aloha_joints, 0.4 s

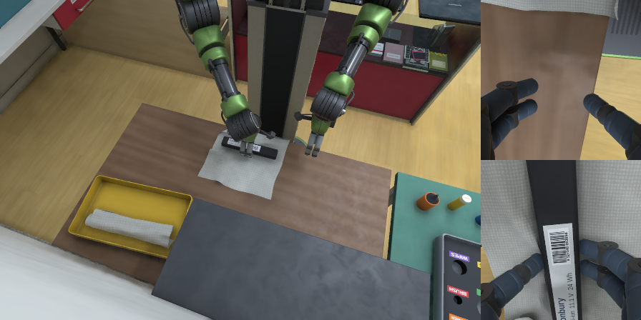R joints -40 -6 76 25 -102 39, 246 -24 24, 0 0 -100, 100 -1 0, 31, tips 0 -24 145, 12 24 147, -12 24 147. L joints -14 -32 104 5 -98 12, 208 188 62, 24 0 -97, -97 4 -24, 45, tips 0 31 146, 12 -31 147, -12 -31 147. Torso joints 833. Base. Camera 763 120 902, -45 -16 -88, -29 96 -2
[-0.248, -0.559, 1.819, 0.084, -1.709, 0.204, 0.36, 0.000, 0.031, 0.146, 0.012, -0.031, 0.147, -0.012, -0.031, 0.147, -0.691, -0.106, 1.331, 0.441, -1.778, 0.672, 0.25, 0.000, -0.024, 0.145, 0.012, 0.024, 0.147, -0.012, 0.024, 0.147, 0.833, 0.000, 0.000, 0.000]

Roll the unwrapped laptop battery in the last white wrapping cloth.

[-0.249, -0.559, 1.819, 0.084, -1.708, 0.204, 0.36, 0.000, 0.031, 0.146, 0.012, -0.030, 0.147, -0.012, -0.031, 0.147, -0.656, -0.103, 1.353, 0.437, -1.796, 0.675, 0.13, 0.000, -0.007, 0.139, 0.012, 0.010, 0.142, -0.012, 0.009, 0.142, 0.833, 0.000, 0.000, 0.000]
